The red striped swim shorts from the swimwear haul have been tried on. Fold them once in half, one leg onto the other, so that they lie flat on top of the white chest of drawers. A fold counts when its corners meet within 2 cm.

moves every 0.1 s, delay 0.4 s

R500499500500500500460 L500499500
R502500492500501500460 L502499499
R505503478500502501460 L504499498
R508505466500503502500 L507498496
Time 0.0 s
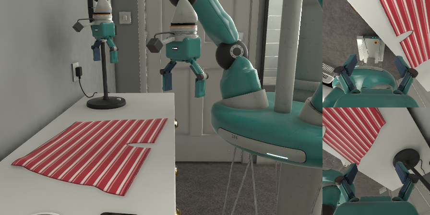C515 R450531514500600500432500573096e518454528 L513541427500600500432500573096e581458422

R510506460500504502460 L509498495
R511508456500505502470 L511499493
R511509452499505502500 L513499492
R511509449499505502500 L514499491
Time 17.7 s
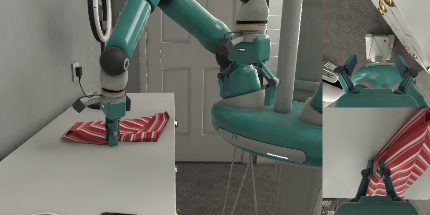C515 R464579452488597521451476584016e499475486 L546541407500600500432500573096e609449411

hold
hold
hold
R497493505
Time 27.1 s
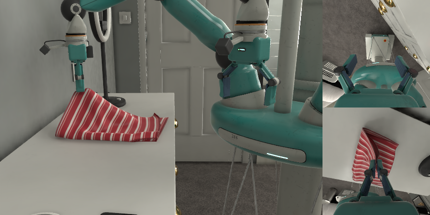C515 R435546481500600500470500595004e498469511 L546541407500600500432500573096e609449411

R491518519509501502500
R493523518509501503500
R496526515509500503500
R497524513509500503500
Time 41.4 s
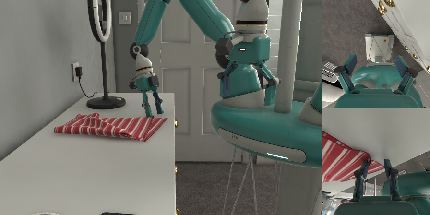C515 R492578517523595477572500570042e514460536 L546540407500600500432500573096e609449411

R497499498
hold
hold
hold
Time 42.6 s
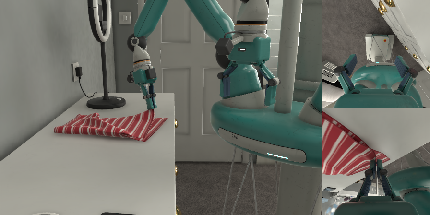C515 R491568512522594475574501567003e518456535 L546540407500600500432500573096e609449411

R508516500499502499500
R504514500
R503507500500501500500
hold
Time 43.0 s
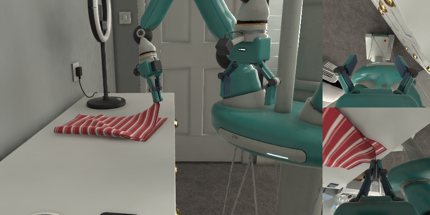C515 R496564511522594473577501564003e527451534 L546540407500600500432500573096e609449411

R500499501
hold
hold
hold
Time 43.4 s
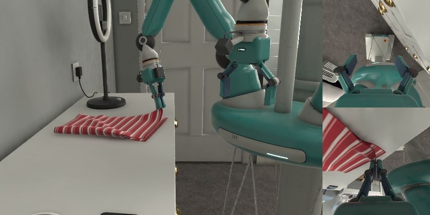C515 R498569511522593472578500562003e523453535 L546540407500600500432500573096e609449411

hold
R501507503
R502515505
R503516506
R504512505
R504506503
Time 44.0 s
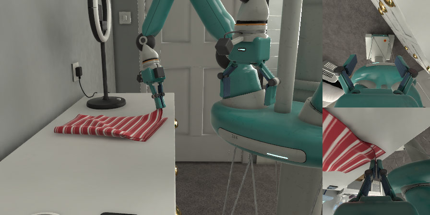C515 R498569511522593472578500562003e523453535 L546540407500600500432500573096e609449411

R502501502500500500516
R501499501
hold
hold
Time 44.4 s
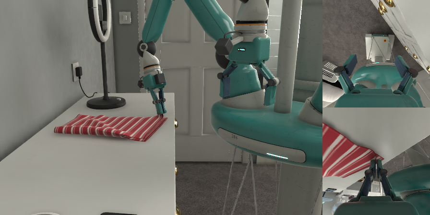C515 R499575513522593472578501562003e518457536 L546540407500600500432500573096e609449411

R500499500
hold
hold
R503499503
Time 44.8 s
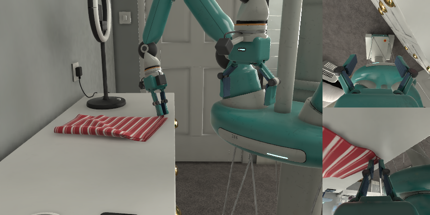C515 R500576514522593472578500562018e518457537 L546540407500600500432500573096e609449411

R506499505
R509499507
R509499507
R509500506
R507499506
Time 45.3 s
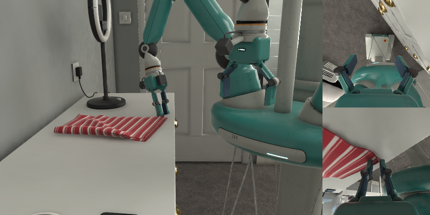C515 R501576514522593472578500562019e518457537 L546541407500600500432500573096e609449411

R502491506
R497481506500500500522
R490474504
R485473501
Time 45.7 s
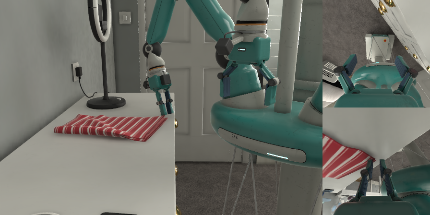C515 R504576517522593471578501562019e520456538 L546540407500600500432500573096e609449411

R489482499
hold
hold
hold
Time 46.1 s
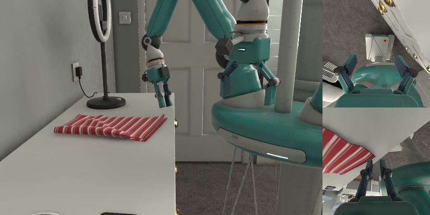C515 R502568519522593471578501562023e526453537 L546540407500600500432500573096e609449411

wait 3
R501510498500500500497
R502520495
R502522495
R501518497
